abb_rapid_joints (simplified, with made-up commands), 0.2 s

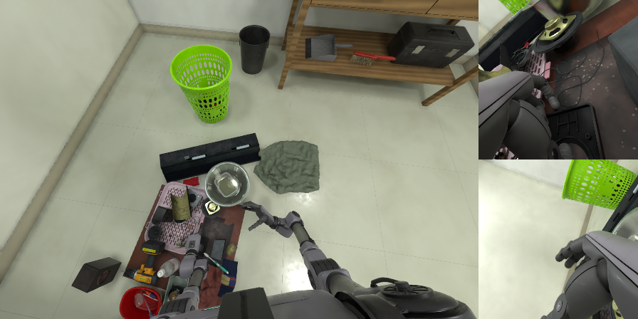R joints -9 5 50 127 -85 -41, 233 -51 279, -12 94 33, 99 14 -4, 94, tips 15 -8 124, 25 101 125, 5 101 125, -16 101 122, -39 99 105. L joints -15 -2 33 -4 20 0, 154 243 3, 2 -1 -100, -100 6 -2, 31, tips 16 -15 109, 24 -79 111, 5 -44 75, -11 -40 67, -27 -37 60. Torso joints 17. Base. Head -9 69. Camera 215 -8 1104, 36 -5 -93, -15 -99 0
T_ROB_R: MoveAbsJ [-9.5,5.4,49.5,126.8,-84.7,-40.6], v10, fine, tool0;
T_ROB_R: g_MoveTo 93.9;
T_ROB_R: Set_thumb [15.1,-7.7,124.4];
T_ROB_R: Set_index [25.5,100.8,124.9];
T_ROB_R: Set_middle [5.0,101.4,125.0];
T_ROB_R: Set_ring [-15.6,101.1,121.8];
T_ROB_R: Set_little [-39.0,98.8,104.9];
T_ROB_L: MoveAbsJ [-15.3,-1.8,32.9,-3.6,20.5,-0.5], v10, fine, tool0;
T_ROB_L: g_MoveTo 31.4;
T_ROB_L: Set_thumb [15.7,-14.7,108.7];
T_ROB_L: Set_index [23.8,-78.6,110.6];
T_ROB_L: Set_middle [5.0,-43.6,74.5];
T_ROB_L: Set_ring [-11.3,-39.9,66.5];
T_ROB_L: Set_little [-27.0,-37.5,60.0];
Set_torso [16.8];
Set_base [0.0,0.0,0.0];
Set_head [-8.6,68.7];

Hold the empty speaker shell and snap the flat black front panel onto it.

T_ROB_R: MoveAbsJ [-9.6,5.4,49.8,126.8,-84.6,-40.5], v10, fine, tool0;
T_ROB_R: g_MoveTo 94.3;
T_ROB_R: Set_thumb [15.2,-7.8,124.7];
T_ROB_R: Set_index [25.3,100.9,124.9];
T_ROB_R: Set_middle [5.0,101.2,124.8];
T_ROB_R: Set_ring [-15.8,100.9,121.9];
T_ROB_R: Set_little [-38.6,99.1,105.0];
T_ROB_L: MoveAbsJ [-14.8,-1.8,31.8,-3.4,20.9,-0.7], v30, fine, tool0;
T_ROB_L: g_MoveTo 31.6;
T_ROB_L: Set_thumb [15.5,-14.3,109.3];
T_ROB_L: Set_index [23.6,-78.3,110.8];
T_ROB_L: Set_middle [5.0,-43.6,74.8];
T_ROB_L: Set_little [-27.0,-37.5,60.1];
Set_base [0.1,0.0,0.0];
Set_head [-8.7,68.8];
